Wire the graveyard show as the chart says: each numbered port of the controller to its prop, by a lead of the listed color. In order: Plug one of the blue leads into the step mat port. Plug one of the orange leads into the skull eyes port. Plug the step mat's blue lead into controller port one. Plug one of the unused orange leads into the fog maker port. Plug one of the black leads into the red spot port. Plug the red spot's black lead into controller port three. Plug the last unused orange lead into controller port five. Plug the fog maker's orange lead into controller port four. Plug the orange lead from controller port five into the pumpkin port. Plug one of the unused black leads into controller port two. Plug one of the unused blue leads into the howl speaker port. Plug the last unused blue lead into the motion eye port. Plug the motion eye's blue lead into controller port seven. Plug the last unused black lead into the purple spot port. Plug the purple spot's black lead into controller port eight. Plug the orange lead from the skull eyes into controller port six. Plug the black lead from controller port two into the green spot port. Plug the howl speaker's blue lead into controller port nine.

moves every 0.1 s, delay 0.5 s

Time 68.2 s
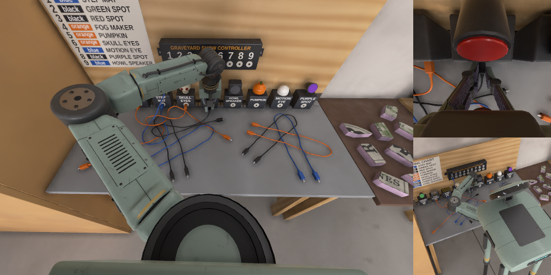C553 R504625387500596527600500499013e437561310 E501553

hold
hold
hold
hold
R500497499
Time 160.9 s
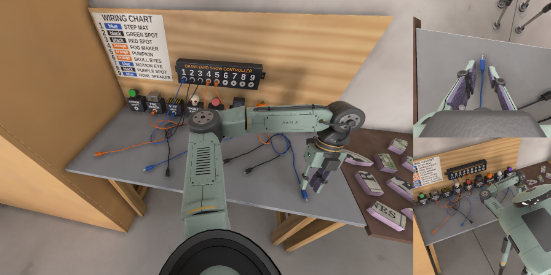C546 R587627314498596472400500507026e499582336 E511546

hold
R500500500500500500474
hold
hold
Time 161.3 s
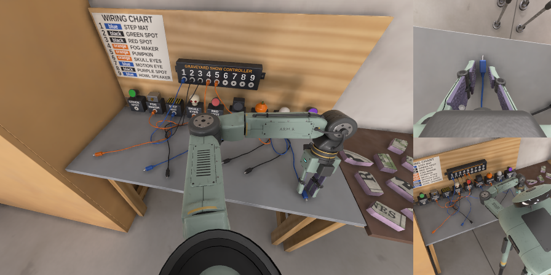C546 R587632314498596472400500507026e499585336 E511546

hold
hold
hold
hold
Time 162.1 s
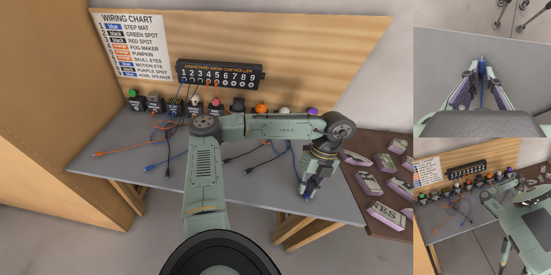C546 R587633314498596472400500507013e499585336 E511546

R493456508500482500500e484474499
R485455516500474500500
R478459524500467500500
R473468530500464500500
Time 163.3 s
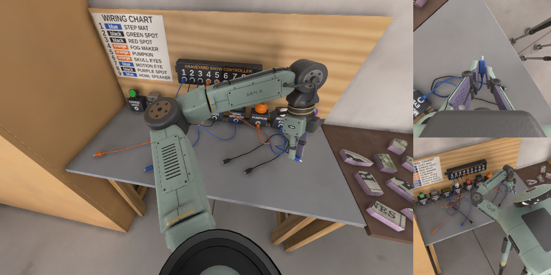C546 R569601335522596483438501422013e470567329 E511546

R472485532500460501500e483479483
R471484532500460500500e488477484
R471485532500460500500e491477485
R470484532500461501500
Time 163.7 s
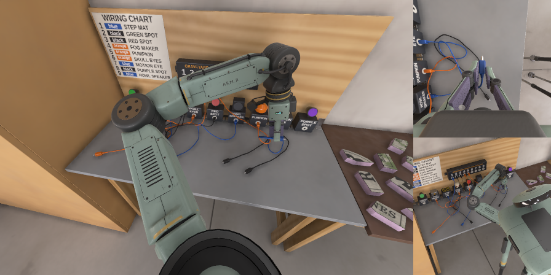C546 R557594349527596498494500400013e458559321 E511546

R469483535500461501500e499491495
R468483538500461500500e503495500
R469485541500463500500e508492502
R475488546501468501500e516498511
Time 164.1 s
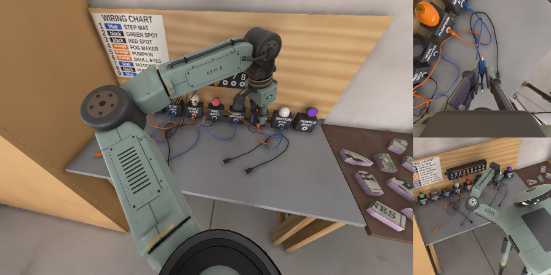C546 R544588363523596514552499414013e452550314 E511546

R483494551501473501500e524503518
R495502548500484501500e528503519
R504505541
R507505528
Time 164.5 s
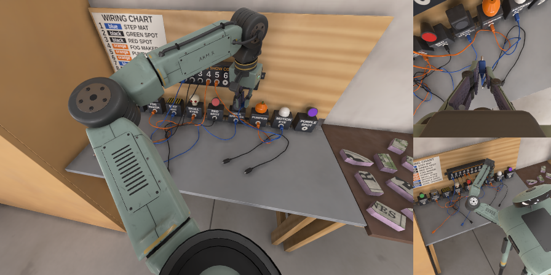C546 R531580379513597523590499456013e453546313 E511546

R505504518
R502502508
hold
hold
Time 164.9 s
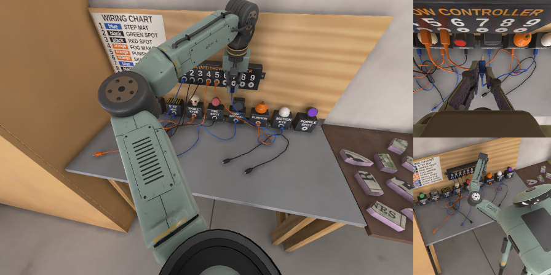C546 R527580399505597524598499481013e465547321 E511546

hold
hold
hold
hold
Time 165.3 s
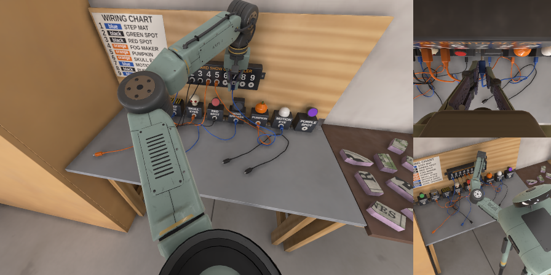C546 R528581404505597525598500481013e468548323 E511546

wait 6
R501500504499499500500
R501499508498498500500
R502500509
R502500508
R502500508
R501499508
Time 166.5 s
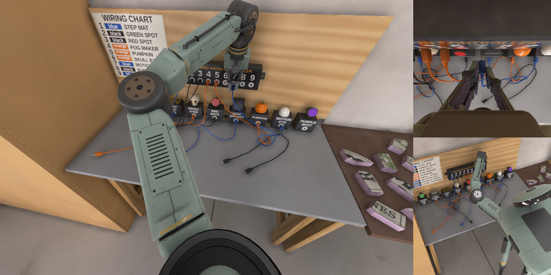C546 R528581404505597525598500481013e469549324 E511546

R502500508
R502500509
R502500509
R502501509
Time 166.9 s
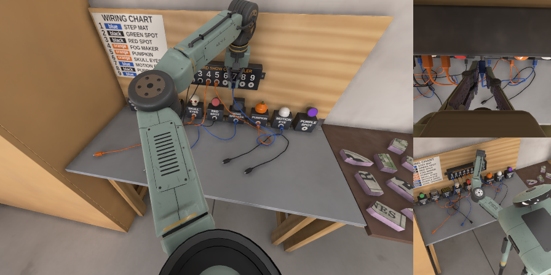C546 R529581408505597523598500482013e474549326 E511546

hold
hold
R500501501
R500501497e491497496
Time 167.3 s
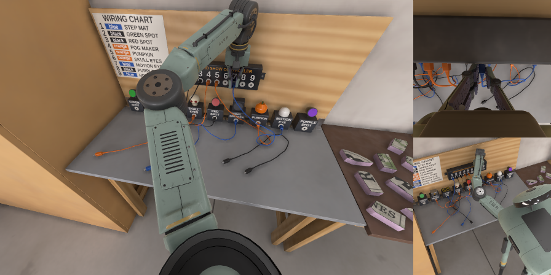C546 R529580410504598521598500482013e477549327 E511546

hold
R499500497
hold
hold
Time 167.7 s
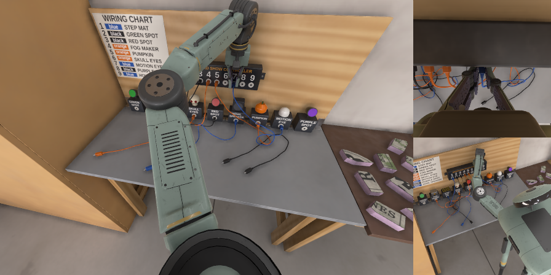C546 R529580410504597523598500482013e476549327 E511546

R500499500500500500500
hold
hold
hold
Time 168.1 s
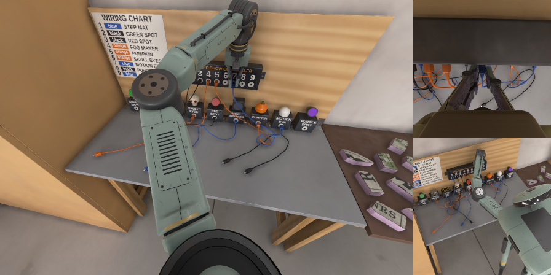C546 R529580409505597525598499482013e474548325 E511546

R500500499500500500513
hold
hold
hold
R499497498
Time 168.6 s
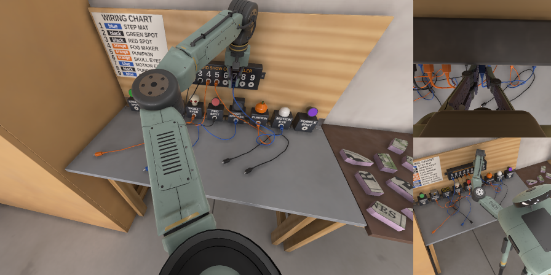C546 R529580410505597525598499482013e474548325 E511546

R499491493499500501500
R497487482
R494487464
R492493450500502499500e460493478
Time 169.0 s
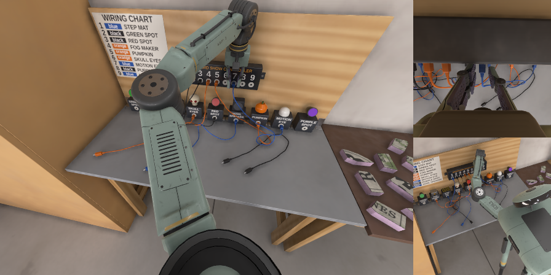C546 R529580409505597525598499482026e474548325 E511546

R497506445499508499500e460499478
R503517448499517500500e465509483
R507520460499530500500e473519491
R508519469498540500500e481525497
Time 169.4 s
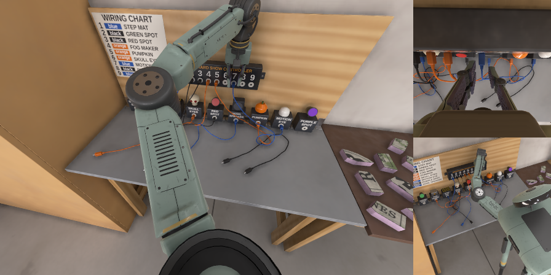C546 R528576401504597524598500482026e468546322 E511546

R509517476498544500500e488527501
R509516479499545499500e492527503
R508514481499545499500e496526505
R507514481499546500500e501524507
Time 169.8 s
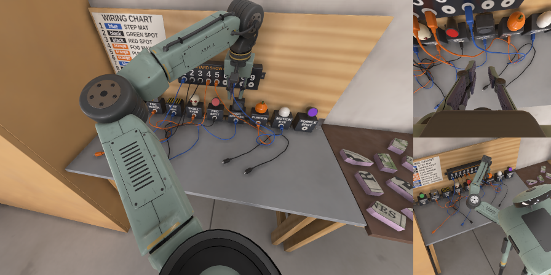C546 R528581380510597523591500458026e453549314 E511546

R507513483499545500500e504521508
R507513484499544500500e506517508
R506513483499545499500e507505506
R506513483499545500500e506494503
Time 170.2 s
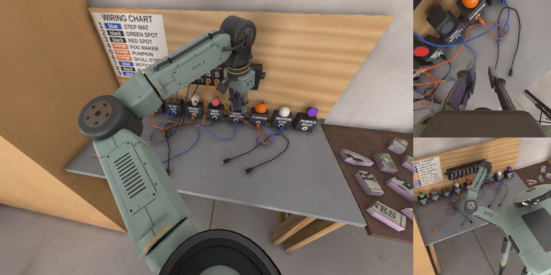C546 R532587370522597511545500411026e449561315 E511546

R506512484500546500500e508492504
R506511485500544499500e509490505
R505512484499544499500e510485504
R505512484500545500500e512486505
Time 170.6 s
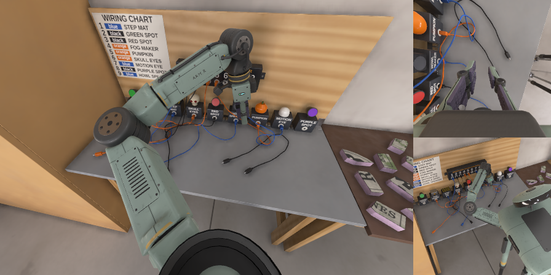C546 R535593363525597494480499402026e451567318 E511546

R505512484500544500500e514486505
R506512484499545499500e515486505
R506512484499544499500e514490505
R506513483500544500500e514492506
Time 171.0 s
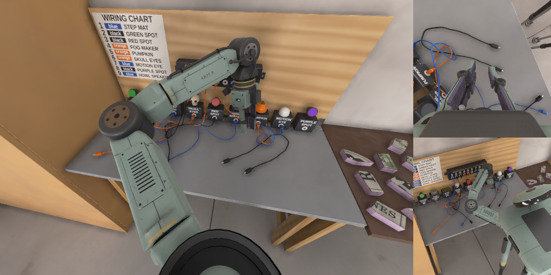C546 R537599355516596479422499437026e455562320 E511546

R506515483500545500500e514492505
R506517483500544499500e512500506
R506519483499543499500e511509508
R506519484500539500500e510512508
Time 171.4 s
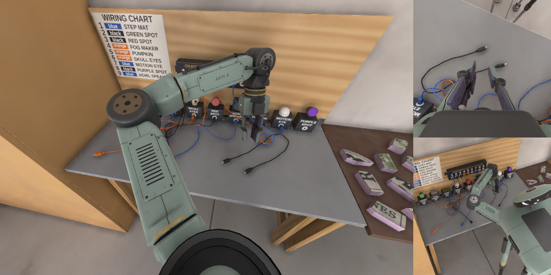C546 R540604349500596473400500499026e461557322 E511546

R505520487500532500500e508512507
R504519490500523500500e505511505
R502516495500511500500e502509503
R501512498e499506501
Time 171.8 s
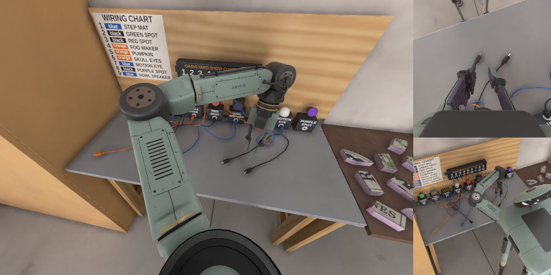C546 R542611341484596479421500562026e467557325 E511546

R500506500
hold
hold
hold
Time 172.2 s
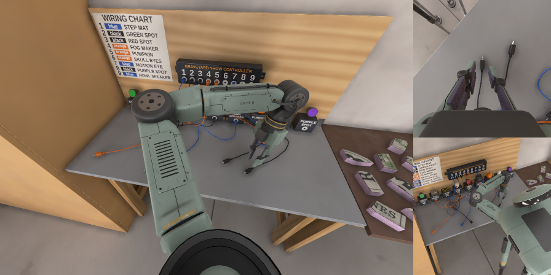C546 R544620336477596486448500585026e469562327 E511546

hold
R500499500
hold
hold
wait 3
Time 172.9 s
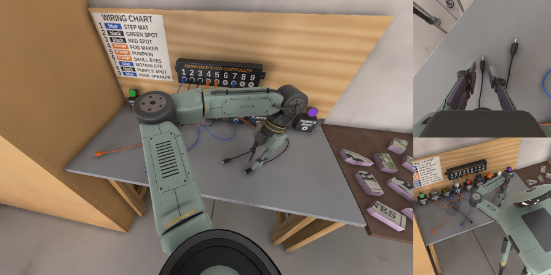C546 R544621336477596486447500585026e469562328 E511546

hold
R501509501500502499500
R502517502500503499500
R501521501
R501521500e500508502
R500517500
R500511500
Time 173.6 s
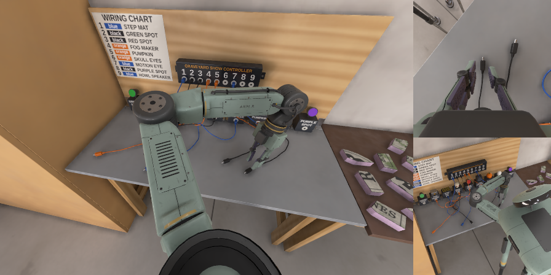C546 R544622337478597486448500586026e469563328 E511546

R500507500
hold
R500501500
R500500500500500500474
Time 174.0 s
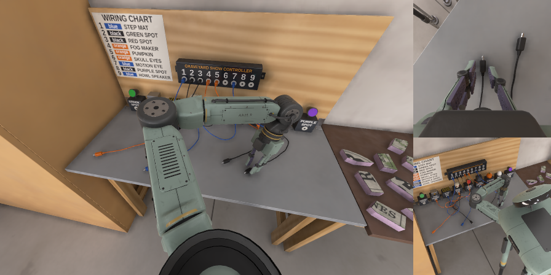C546 R545631337478597486450500586026e469567329 E511546

hold
hold
hold
hold
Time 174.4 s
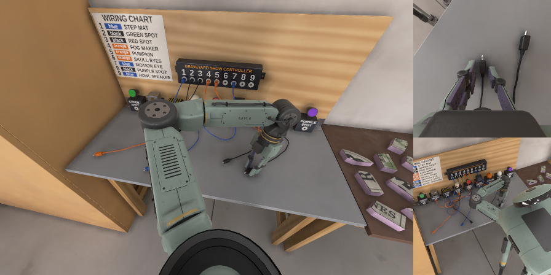C546 R545633337478597486450501586026e469568329 E511546

hold
hold
hold
hold
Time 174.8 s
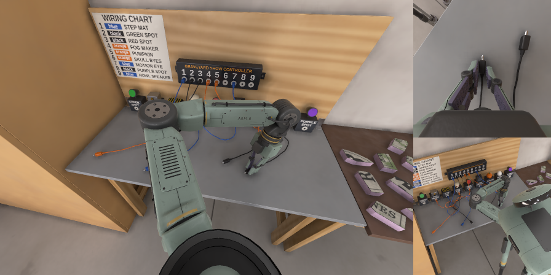C546 R545633337478597486450501586014e469568329 E511546

hold
R500491500
R500480500500499500500
R500465500500494500500e498481496
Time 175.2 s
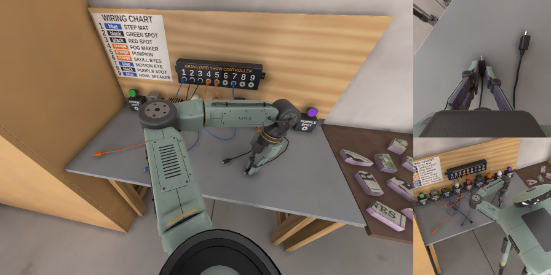C546 R545633337478597486450501586013e469568329 E511546

R500454500500487500500e497474494
R501451500500475500500e496474493
R503456500500465500500e495475492
R507461502500460500500e496476491
R512466504500458500500e499478492
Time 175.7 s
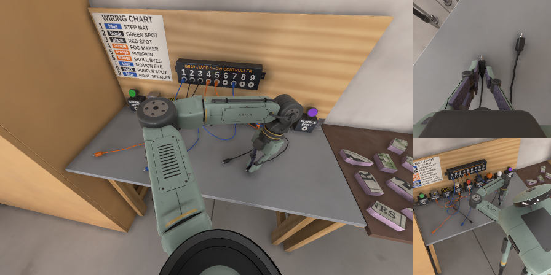C546 R545624337479597486447500585013e469564328 E511546

R518473507499458500500e504480494
R524480509500457499500e507481496
R527489511500457499500e507492500
R528495512500456500500e507502504
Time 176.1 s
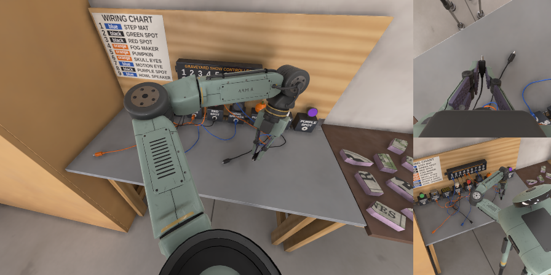C546 R546604337488597478414500550013e467553324 E511546

R529501512500456500500e507511507
R529504512501457500500e506507505
R528505512501457500500e505508505
R527504512501456500500e506503504
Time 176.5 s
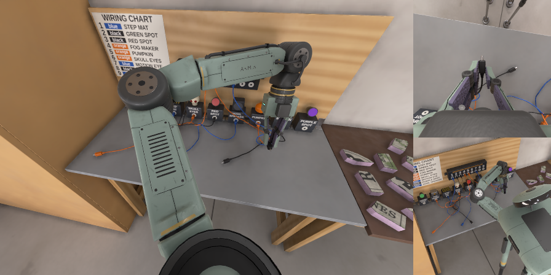C546 R556595341504597475401501488013e470546323 E511546

R526505512501456500500e508504504
R527505512501456500500e511501504
R527506512501457499500e515501505
R528505513500456500500e519498505
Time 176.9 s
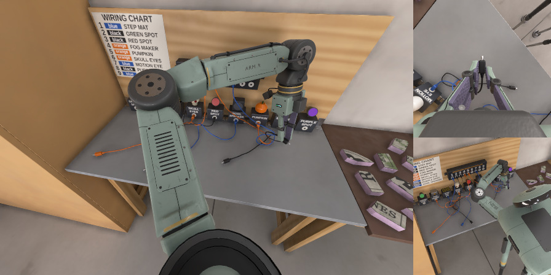C546 R568596346518597482429500430013e474549326 E511546

R528506513500456500500e524502507
R529505513501455500500e529499506
R529506513501456500500e533503507
R530506514500456500500e539502506
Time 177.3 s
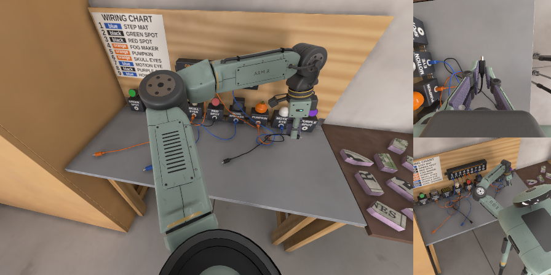C546 R580598352525597497487500401013e479550327 E511546

R532507514500457500500e544497502
R533509515501458500500e549496499
R536513518501459500500e555500497
R536519521501463500500e556507495
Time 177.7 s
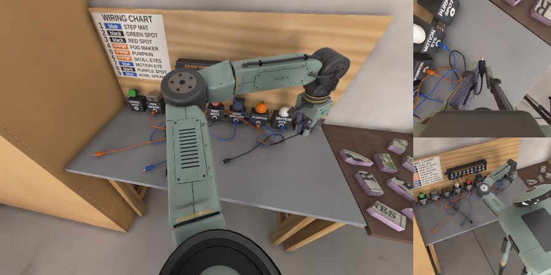C546 R592601357521597512550500413013e492550330 E511546

R531532525501476499500e546518497
R523544527501491499500e533528500
R513545526e521529502
R507537523e513522501
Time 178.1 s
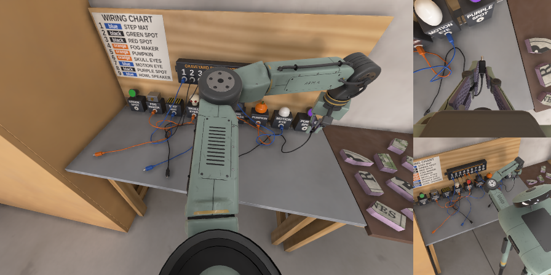C546 R607605364510597521592500460013e513550331 E511546

R503522518e509515501
R501511512500500500500e507509500
R500504507
hold
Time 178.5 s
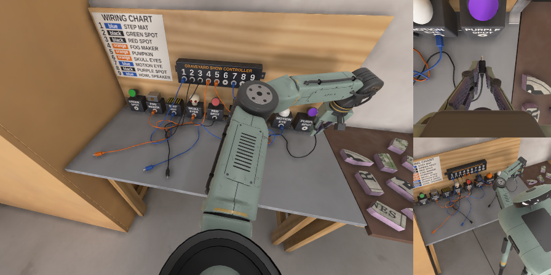C546 R618621375505597523598500481013e530560330 E511546

hold
hold
hold
hold
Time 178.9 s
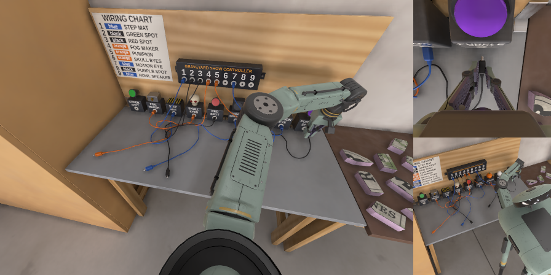C546 R619628381505597523598500481013e533565330 E511546

hold
R500501504
R501502507
R501501508499499500500
R501500508500499500500
R501500508
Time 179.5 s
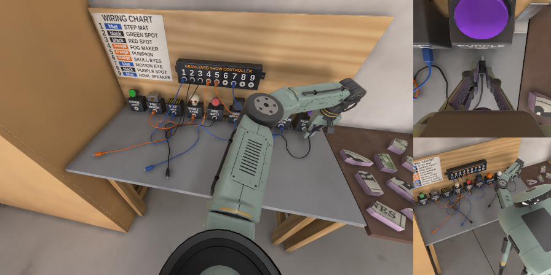C546 R619628381505597523598500481013e533565330 E511546

R502500508
R502499508
R502500509
R502500509
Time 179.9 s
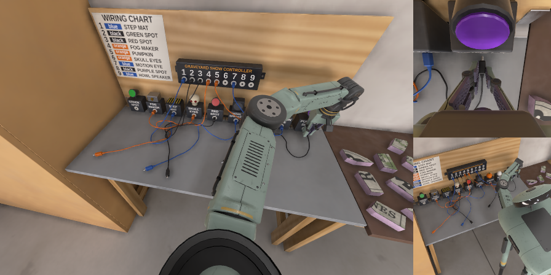C546 R619628384505597523598500482013e536566329 E511546

R502500508
hold
R501500505
hold
